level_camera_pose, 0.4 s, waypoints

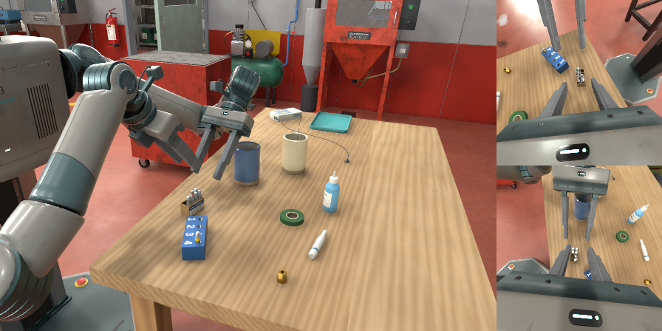R -133 348 751, 38 78 50, 79 0 -61, 42. L -96 408 816, -35 75 -56, -83 2 55, 60. Camera 499, 1 43 90, 100 -2 0
R467587438538578550579500439042 L476602454465575444417502555060

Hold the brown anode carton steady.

R467591440537579549580500440042 L475605453462577449420500560060
